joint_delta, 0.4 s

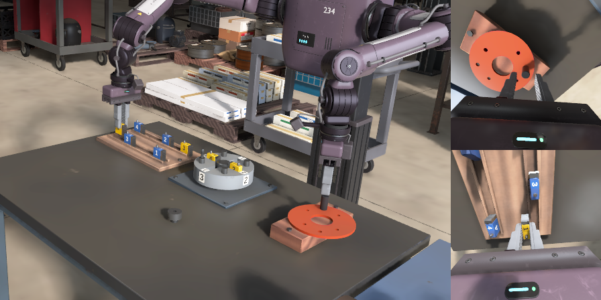R joints 104 51 -128 76 -64 14 -151, 538 -403 59, 0 0 -100, 100 -7 0, 13. L joints 106 48 -121 86 -71 12 65, 533 314 101, 0 0 -100, -88 -47 0, 34. Torso joints 769. Base. Camera 1679 924 660, -73 -58 -36, -65 76 8

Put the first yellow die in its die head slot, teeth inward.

R565508546562408498624487 L500500500499500500499500 B500500500
